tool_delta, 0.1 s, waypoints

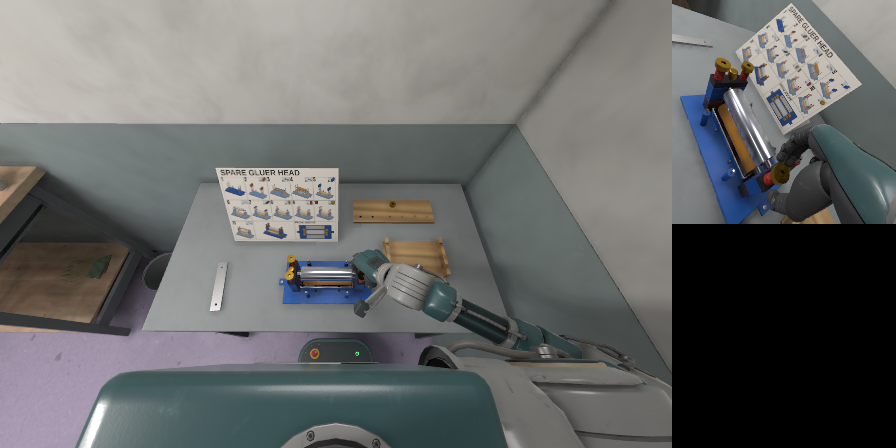R 76 636 197, 0 100 0, -52 0 85, 37, tips 15 21 124, 23 72 125, 6 73 125, -10 40 66, -21 39 60. Base. Head 0 60. Camera 796, 0 86 51, 100 0 0

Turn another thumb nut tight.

R502501500501499474496t501504500i500499500m500498500r500500500l500500500 B500500499 E496499
